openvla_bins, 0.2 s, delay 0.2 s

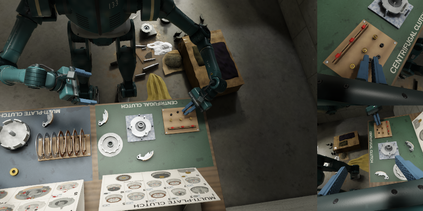R -259 -65 998, 63 12 77, 25 90 -34, 110. L 131 28 1272, -63 58 52, -53 -81 26, 9. Base. Camera 2036, 13 -37 -92

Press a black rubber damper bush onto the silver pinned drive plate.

128 128 128 128 128 128 255 100 134 115 127 131 135 1 128 128 128
